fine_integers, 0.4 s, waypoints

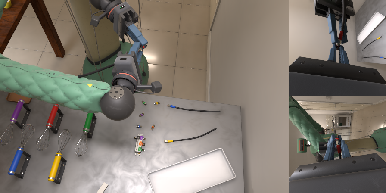R 674 -295 1217, -59 79 -18, 29 0 -96, 22. L 664 -266 1218, 98 -3 -21, -21 1 -98, 10. Camera 1067 -600 1814, -37 32 -87, 65 76 0
67425,-29480,121690,-15954,-7397,2996,2173,66408,-26611,121764,-13472,13899,-11186,996

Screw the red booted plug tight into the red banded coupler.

67283,-29388,121983,-17405,-12994,-3203,773,66360,-26607,121803,-13465,13896,-11182,25
